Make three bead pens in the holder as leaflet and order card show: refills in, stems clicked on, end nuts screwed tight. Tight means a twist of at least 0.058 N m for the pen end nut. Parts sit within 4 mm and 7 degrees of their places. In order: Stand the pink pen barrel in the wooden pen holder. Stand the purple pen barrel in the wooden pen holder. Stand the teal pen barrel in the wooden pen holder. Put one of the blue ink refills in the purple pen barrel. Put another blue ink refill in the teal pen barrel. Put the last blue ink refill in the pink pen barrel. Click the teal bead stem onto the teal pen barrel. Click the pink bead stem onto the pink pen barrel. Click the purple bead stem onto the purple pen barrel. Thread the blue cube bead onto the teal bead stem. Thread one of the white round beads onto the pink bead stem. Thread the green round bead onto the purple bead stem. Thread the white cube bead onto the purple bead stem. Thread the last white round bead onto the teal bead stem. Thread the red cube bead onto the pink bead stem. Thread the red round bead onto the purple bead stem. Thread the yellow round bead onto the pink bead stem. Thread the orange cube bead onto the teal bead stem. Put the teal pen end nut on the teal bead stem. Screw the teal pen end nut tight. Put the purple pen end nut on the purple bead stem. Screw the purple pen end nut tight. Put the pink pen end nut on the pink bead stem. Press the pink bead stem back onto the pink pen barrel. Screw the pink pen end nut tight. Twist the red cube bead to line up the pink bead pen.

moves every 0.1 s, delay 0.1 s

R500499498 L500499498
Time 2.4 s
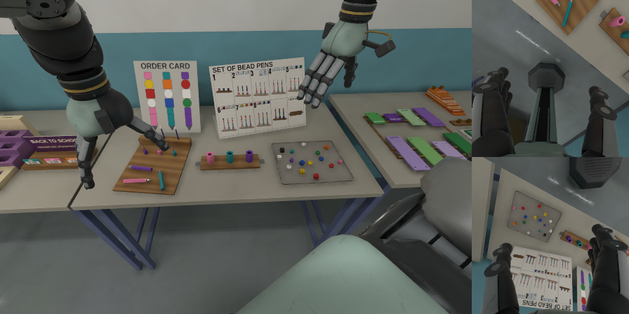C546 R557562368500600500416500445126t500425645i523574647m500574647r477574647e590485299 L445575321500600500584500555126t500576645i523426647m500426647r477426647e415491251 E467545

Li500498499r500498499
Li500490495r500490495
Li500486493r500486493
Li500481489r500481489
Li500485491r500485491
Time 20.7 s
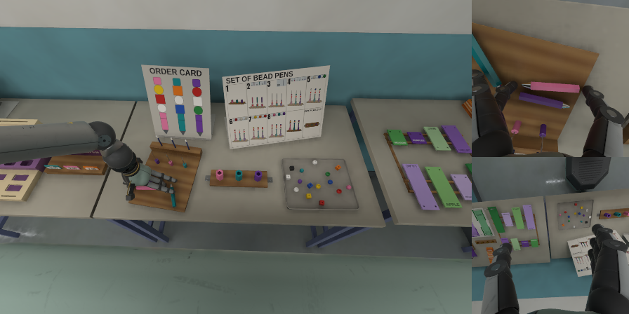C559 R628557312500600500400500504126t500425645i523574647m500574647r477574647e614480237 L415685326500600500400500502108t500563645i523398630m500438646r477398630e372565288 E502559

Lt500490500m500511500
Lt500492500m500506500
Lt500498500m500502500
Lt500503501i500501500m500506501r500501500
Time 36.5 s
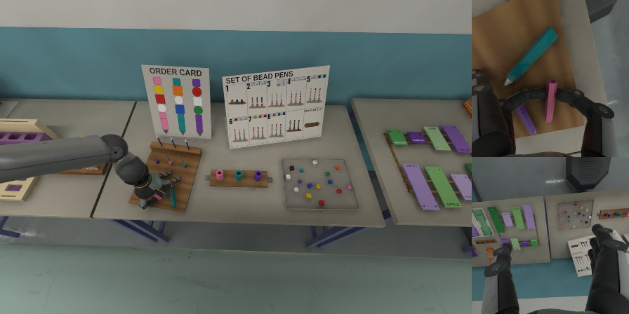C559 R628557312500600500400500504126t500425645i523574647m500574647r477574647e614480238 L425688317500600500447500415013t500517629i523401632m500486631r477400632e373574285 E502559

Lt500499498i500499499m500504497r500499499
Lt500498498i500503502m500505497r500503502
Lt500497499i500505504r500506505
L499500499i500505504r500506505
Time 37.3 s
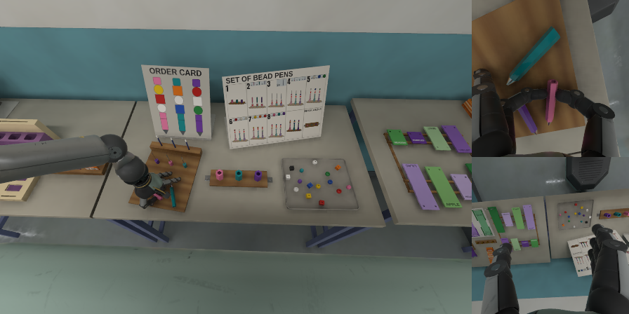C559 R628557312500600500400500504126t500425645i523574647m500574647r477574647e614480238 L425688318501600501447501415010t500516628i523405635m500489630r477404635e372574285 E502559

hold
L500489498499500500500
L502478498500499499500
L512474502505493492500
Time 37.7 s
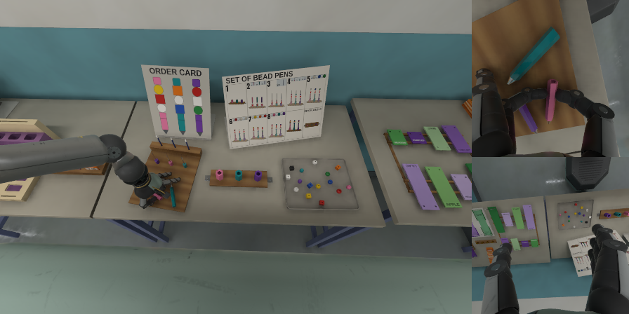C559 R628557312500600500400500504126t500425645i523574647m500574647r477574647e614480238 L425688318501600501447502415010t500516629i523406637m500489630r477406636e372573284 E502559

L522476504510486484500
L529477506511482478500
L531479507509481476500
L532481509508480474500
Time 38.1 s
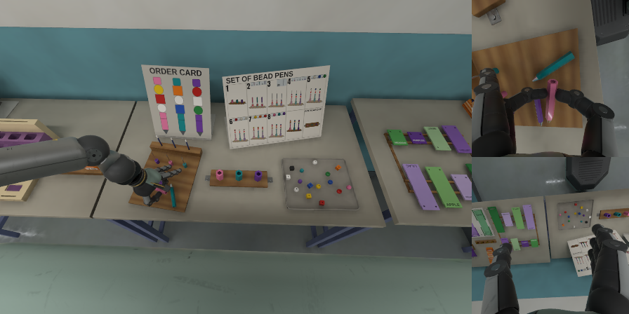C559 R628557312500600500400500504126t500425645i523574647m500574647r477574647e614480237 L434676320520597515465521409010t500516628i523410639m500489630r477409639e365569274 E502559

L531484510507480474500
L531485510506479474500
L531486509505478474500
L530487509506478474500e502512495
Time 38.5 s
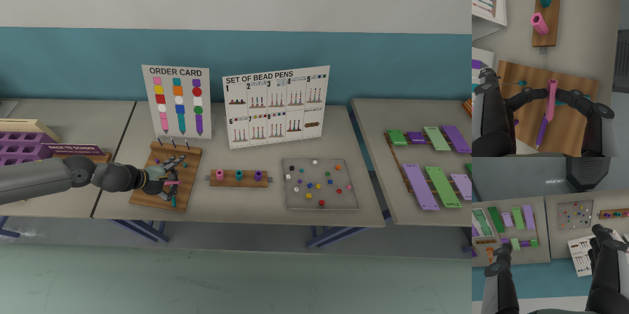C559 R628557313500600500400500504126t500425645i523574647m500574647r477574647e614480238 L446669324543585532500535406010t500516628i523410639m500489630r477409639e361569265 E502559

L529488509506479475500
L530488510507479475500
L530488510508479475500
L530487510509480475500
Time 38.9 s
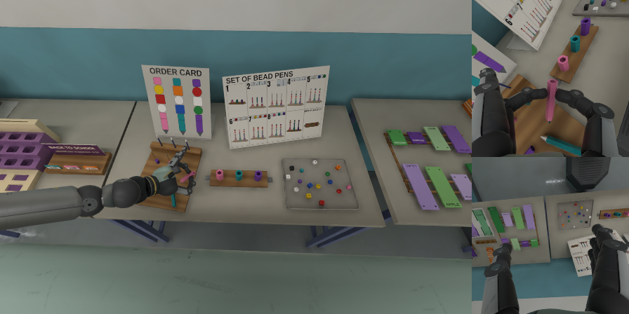C559 R628557313500600500400500504126t500425645i523574647m500574647r477574647e614480238 L462663330557559557547533418010t500516628i523410639m500489630r477410639e363577264 E502559

L531487510510482474500
L530486510511484474500
L528486510512486475500
L523490508511489478500e537544500
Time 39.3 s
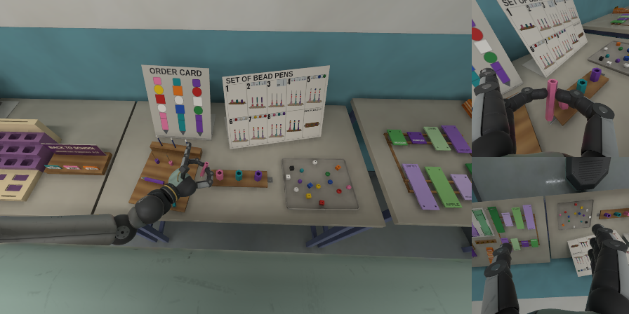C559 R628557313500600500400500504126t500425645i523574647m500574647r477574647e614480238 L475657336556528578577519439010t500516628i523410639m500489630r477410639e374597264 E502559

L517493506509493481500
L511499503506496486500
L504505501504498491500
L501504500
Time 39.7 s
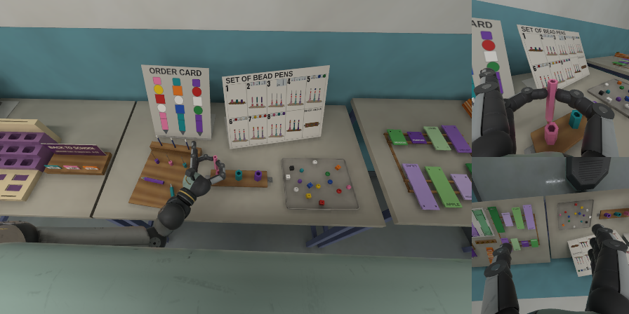C559 R628557313500600500400500504126t500425645i523574647m500574647r477574647e614480238 L482654339550504586586504449010t500516628i523410639m500489630r477410639e386611263 E502559

hold
hold
hold
hold
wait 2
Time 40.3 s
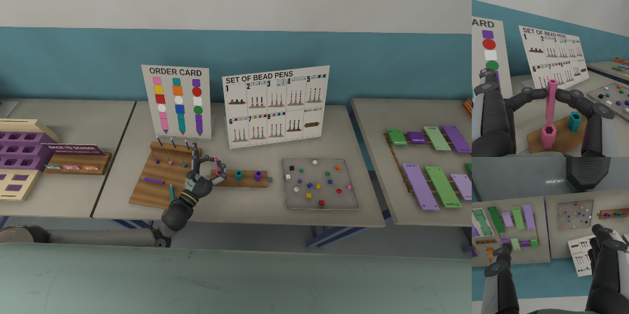C559 R628557313500600500400500504126t500425645i523574647m500574647r477574647e614480238 L483655339549499587587500451010t500516628i523410639m500489630r477410639e389613263 E502559

L499503498500505500500
L499506497499510500500
L499507497499510501500
L499506498500508501500
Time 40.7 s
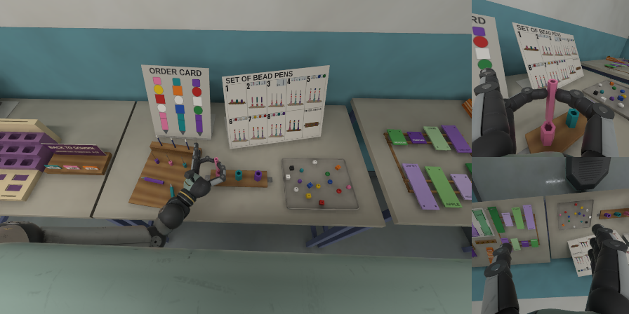C559 R628557313500600500400500504126t500425645i523574647m500574647r477574647e614480238 L483657339557500582582500443010t500516628i523410639m500489630r477410639e387611264 E502559

L501504499500505500500
L501504500
L501506500
L500508500
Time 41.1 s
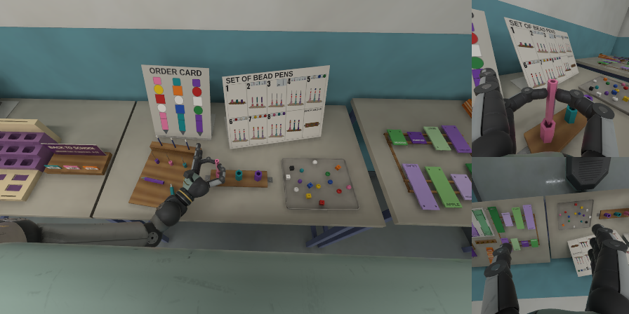C559 R628557313500600500400500504126t500425645i523574647m500574647r477574647e614480238 L483659339562500579579500438010t500516628i523410639m500489630r477410639e386610265 E502559

L500509500
L500511499
L499512499
L499511499
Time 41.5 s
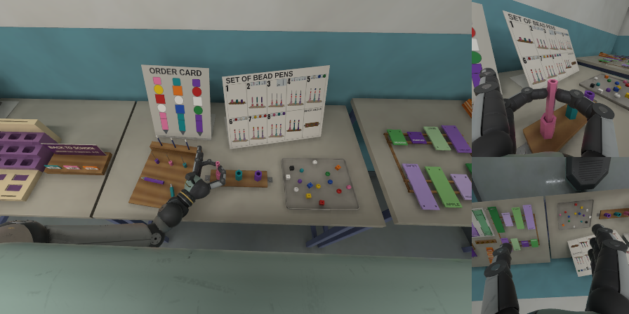C559 R628557313500600500400500504126t500425645i523574647m500574647r477574647e614480238 L484664339562500579579500438010t500516628i523410639m500489630r477410639e388612264 E502559

L500509499e506504503
L500507499
L499506500
L499505499
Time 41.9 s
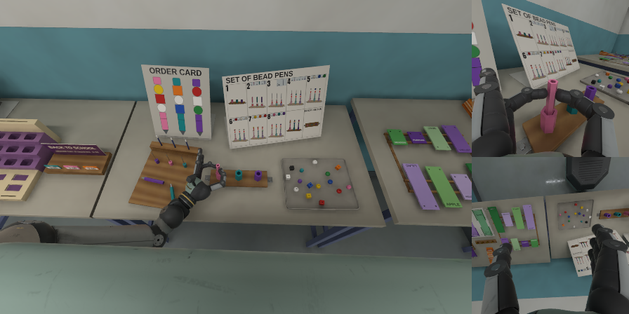C559 R628557313500600500400500504126t500425645i523574647m500574647r477574647e614480238 L483668339562500579579500438010t500516628i523410639m500489630r477410639e391614265 E502559

hold
L500500499
hold
hold
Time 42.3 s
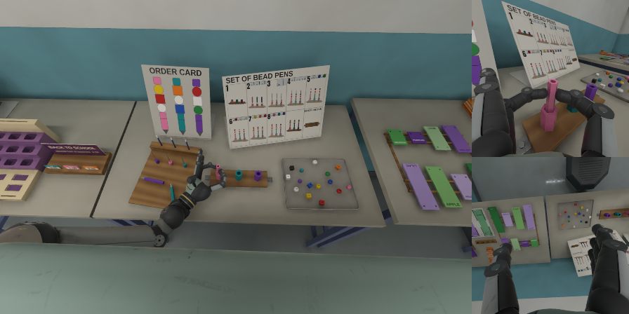C559 R628557313500600500400500504126t500425645i523574647m500574647r477574647e614480238 L484669339561500579579500439010t500516628i523410639m500489630r477410639e392615264 E502559

hold
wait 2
L498499499
hold
hold
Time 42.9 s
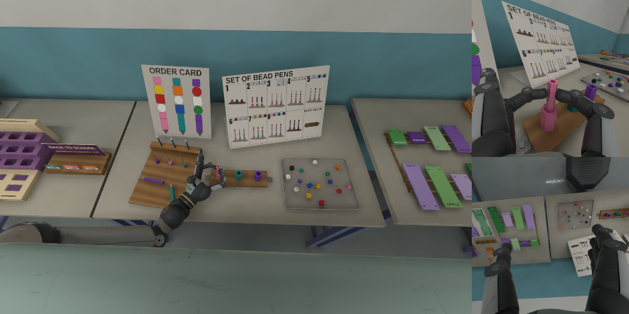C559 R628557313500600500400500504126t500425645i523574647m500574647r477574647e614480238 L483669339561500579579500439010t500516628i523410639m500489630r477410639e391615264 E502559

hold
Lt500498499i500499500m500503499
Lt500500501m500501500r500499500
Lt500501500m500499500
Li500500501
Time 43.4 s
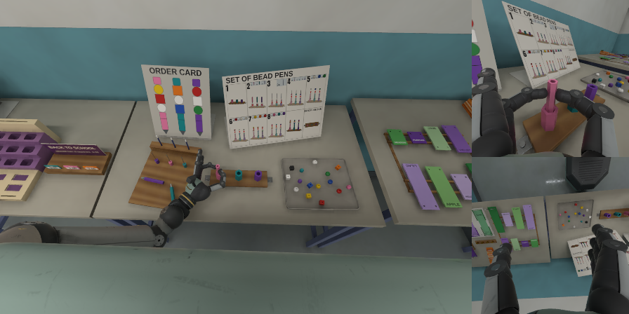C559 R628557313500600500400500504126t500425645i523574647m500574647r477574647e614480238 L483669339561500579579500439010t500516629i523410639m500488631r477410639e391615264 E502559

Lt500501499i500502502m500499499r500500501
Lt500502500i500501501m500499500r500500501
Lt500506500i500499499m500495500r500499500
Li500493495m500493500r500494495
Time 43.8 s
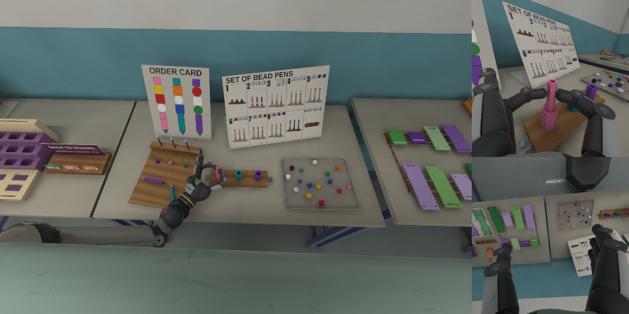C559 R628557313500600500400500504126t500425645i523574647m500574647r477574647e614480238 L483669339561500579579500439013t500518629i523411640m500487631r477409639e391615264 E502559

Lt500503500i500494496r500492494
Li500489492r500495496
Li500492493
Lr500495496
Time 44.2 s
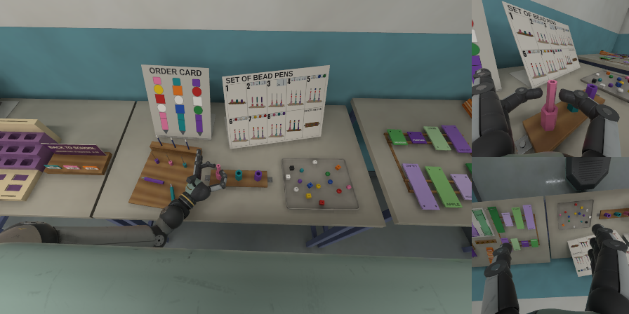C559 R628557313500600500400500504126t500425645i523574647m500574647r477574647e614480238 L483669339561500579579500439024t500522629i523404635m500481631r477404635e391615264 E502559

L500496499i500496496r500494495
L500489499i500497498
L498481499501500502500
L496476499501501506500i500496496
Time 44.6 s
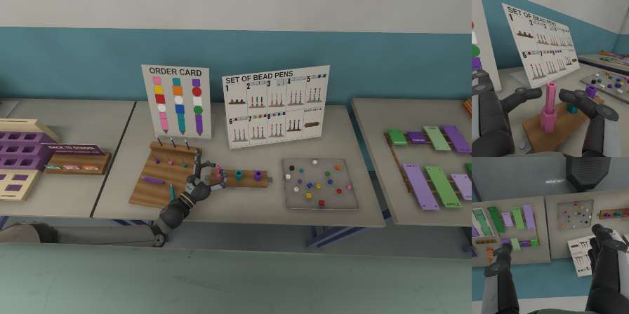C559 R628557313500600500400500504126t500425645i523574647m500574647r477574647e614480238 L483668339561500579579500439024t500522629i523402633m500480631r477399631e390614265 E502559

L492480497503503513500r500499499
L485488496507505522500
L480495495510508528500e473465509
L478499494512512529500
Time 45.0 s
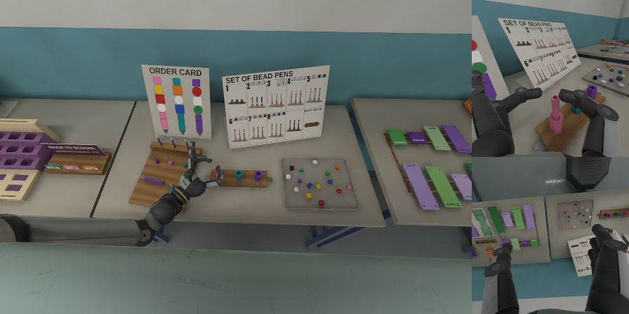C559 R628557313500600500400500504126t500425645i523574647m500574647r477574647e614480238 L480659338564509576574519436024t500522629i523398629m500480631r477398630e380604266 E502559

L478501495512514528500
L477502495512515527500
L479502495513517526500
L480503495513518525500
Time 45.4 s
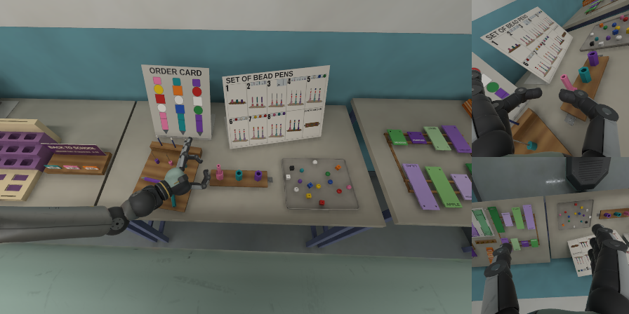C559 R628557313500600500400500504126t500425645i523574647m500574647r477574647e614480238 L471660336571526566543558431024t500522629i523398629m500480631r477399630e370588268 E502559

L481503496514518524500
L482504496515519523500
L483504496515520522500
L483504497516521522500
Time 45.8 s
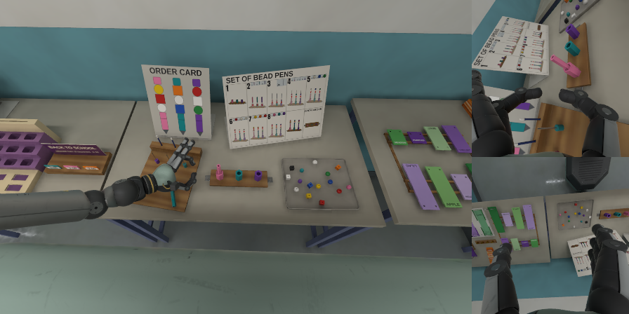C559 R628557313500600500400500504126t500425645i523574647m500574647r477574647e614480238 L463662334575540552498580440024t500522629i523397629m500480631r477399630e365577267 E502559

L484504497516520521500e497483505
L485504497516520520500
L486505497516521520500
L486506497516522520500
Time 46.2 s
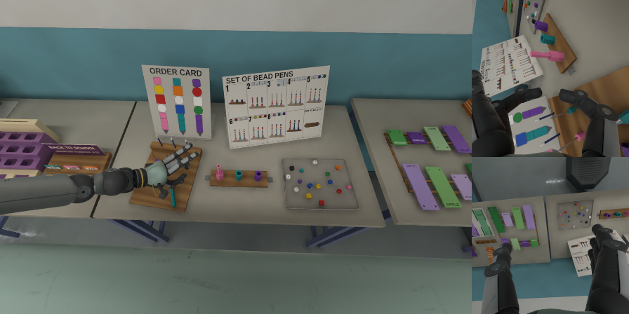C559 R628557313500600500400500504126t500425645i523574647m500574647r477574647e614480238 L456665332575554540456584468024t500522629i523397629m500480631r477399630e363570268 E502559

L486504498516522520500
L487504498516522520500
L487505498516523520500
L487505499515523520500
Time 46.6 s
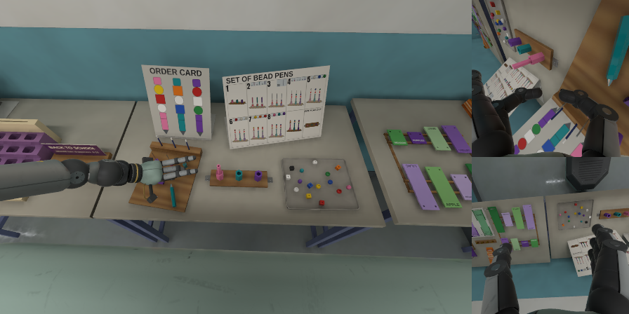C559 R628557313500600500400500504126t500425645i523574647m500574647r477574647e614480238 L449667331568567530428570507024t500522629i523397629m500480631r477399630e362566269 E502559

L488505499514523519500
L488505499513524520500
L487505499512524520500
L487504499512525520500e505492514
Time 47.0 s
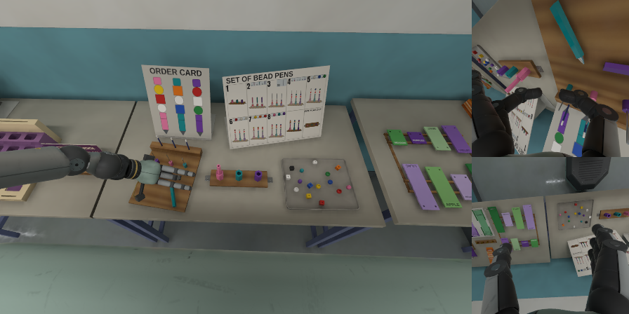C559 R628557313500600500400500504126t500425645i523574647m500574647r477574647e614480238 L443670331556580523422541547024t500522629i523397629m500480631r477399630e363563272 E502559

L486504499510525520500
L486504500509526520500
L485506500507526520500
L486505501505526519500
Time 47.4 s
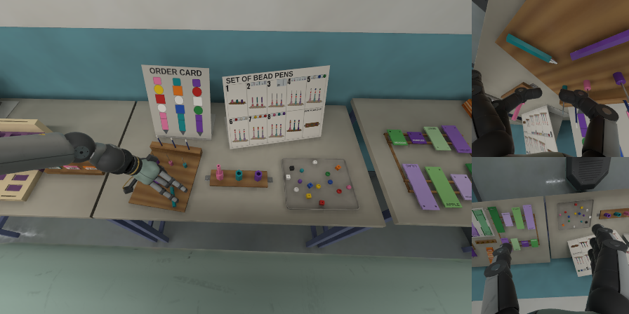C559 R628557312500600500400500504126t500425645i523574647m500574647r477574647e614480238 L437672330538591518440510579024t500522629i523397629m500480631r477399630e365560278 E502559

L485504501503527519500
L484504501501528519500
L486504502499526516500e518493527
L487504502498525514500e519494526
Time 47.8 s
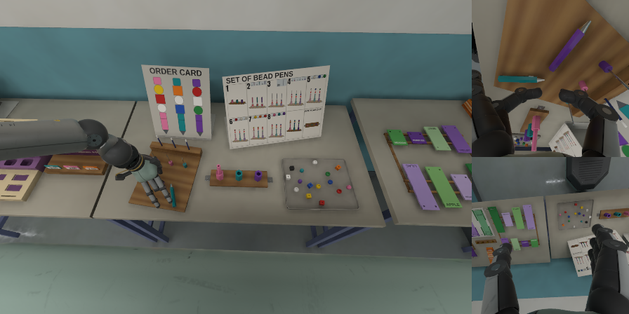C559 R628557312500600500400500504126t500425645i523574647m500574647r477574647e614480238 L430675331517598511478493597024t500522629i523397629m500480631r477399630e370558287 E502559

L490504501497522511500e516499520
L493503500496519509500e513504515
L496504499497514506500e512507512
L498508499498510503500
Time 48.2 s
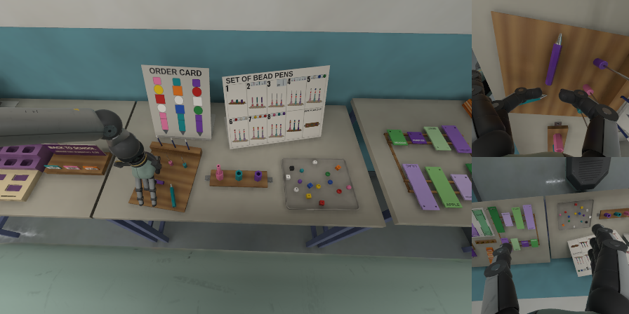C559 R628557312500600500400500504126t500425645i523574647m500574647r477574647e614480237 L425677331504600504510496599024t500522629i523397629m500480631r477399630e376557295 E502559

L499507500499505501500
L500503499499502501500
hold
hold
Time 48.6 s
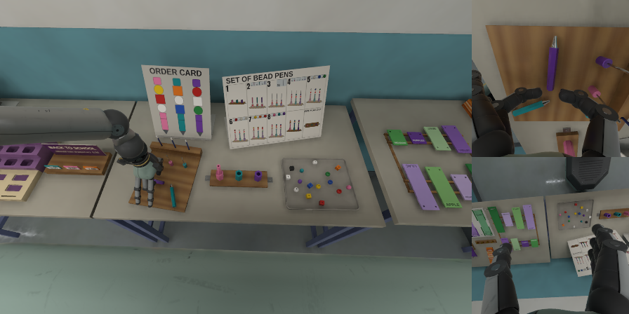C559 R628557312500600500400500504126t500425645i523574647m500574647r477574647e614480237 L424680331500600500523500597024t500522629i523397629m500480631r477399630e379559297 E502559

hold
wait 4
L500501499
L500503499
L501504499
